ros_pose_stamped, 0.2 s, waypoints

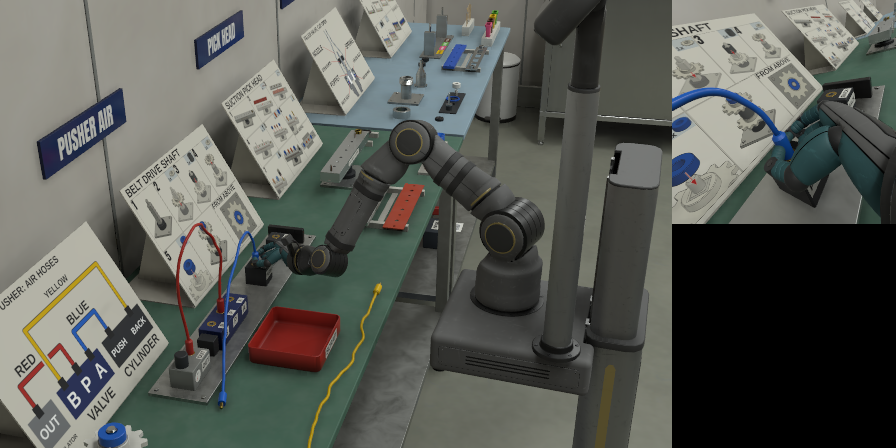R 636 -8 59, 88 29 -38, 31 -95 1, 1, tips 18 30 88, 15 49 92, 5 37 53. Camera -167 1662 1058, 30 -84 -44, -94 -33 -2
pose: {position: {x: 0.6359, y: -0.0079, z: 0.0586}, orientation: {x: -0.818, y: -0.135, z: -0.553, w: 0.084}}
gripper: {position: 0.0006}
thumb: {thumb_x: 0.0181, thumb_y: 0.0301, thumb_z: 0.0881}
index: {index_x: 0.0154, index_y: 0.0493, index_z: 0.0917}
middle: {middle_x: 0.0052, middle_y: 0.0374, middle_z: 0.0529}

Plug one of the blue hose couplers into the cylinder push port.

pose: {position: {x: 0.6352, y: -0.0060, z: 0.0526}, orientation: {x: -0.821, y: -0.133, z: -0.549, w: 0.088}}
gripper: {position: 0.0000}
thumb: {thumb_x: 0.0186, thumb_y: 0.0493, thumb_z: 0.0760}
index: {index_x: 0.0208, index_y: 0.0273, index_z: 0.0754}
middle: {middle_x: 0.0052, middle_y: 0.0375, middle_z: 0.0529}
